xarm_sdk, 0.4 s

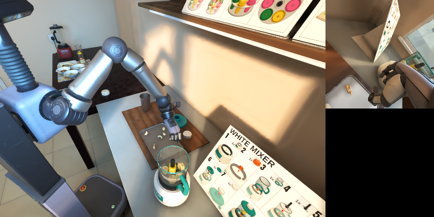R 310 -491 115, 0 0 -100, -60 -80 0, 15, tips 14 20 90, 14 59 92, 5 36 62, -8 34 55. Base. Camera -191 -677 726, 70 35 -62, 44 -90 -1
arm.set_servo_cartesian([309.9, -490.9, 115.4, -180.0, 0.0, -37.1])
arm.set_gripper_position(163)
arm.move_thumb(14.2, 19.7, 90.3)
arm.move_index(14.2, 59.0, 91.5)
arm.move_middle(5.5, 36.4, 61.9)
arm.move_ring(-8.4, 33.8, 55.2)
base.move(0.0, 0.0, 0.0)

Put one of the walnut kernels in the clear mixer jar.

arm.set_servo_cartesian([329.0, -480.0, 51.9, -179.8, -0.4, -32.4])
arm.set_gripper_position(165)
arm.move_thumb(14.8, 19.0, 90.9)
arm.move_index(14.4, 58.8, 92.2)
arm.move_middle(5.5, 36.4, 61.7)
arm.move_ring(-8.3, 33.8, 55.3)
